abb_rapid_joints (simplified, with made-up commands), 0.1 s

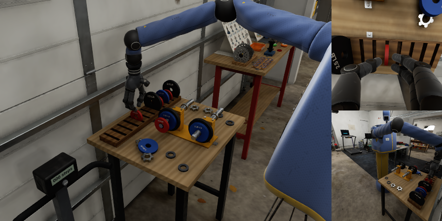R joints 101 6 -121 65 -67 21 50, 937 -3 111, 0 0 -100, -18 98 0, 25, tips 0 -24 176, 15 23 178, -15 23 178. Torso joints 737. Base. Camera -73 807 831, 61 -62 -50, -71 -70 1
MoveAbsJ [100.6,6.0,-120.7,65.4,-67.5,20.7,50.4], v10, fine, tool0;
g_MoveTo 24.9;
Set_thumb [0.0,-24.4,176.0];
Set_index [15.2,23.0,177.9];
Set_middle [-15.2,22.9,177.5];
Set_torso [736.5];
Set_base [0.0,0.0,0.0];

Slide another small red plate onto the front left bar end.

MoveAbsJ [99.9,5.9,-120.8,65.1,-67.1,20.3,50.3], v30, fine, tool0;
g_MoveTo 25.1;
Set_thumb [0.0,-24.9,175.9];
Set_index [15.2,22.5,177.8];
Set_middle [-15.2,22.5,177.5];
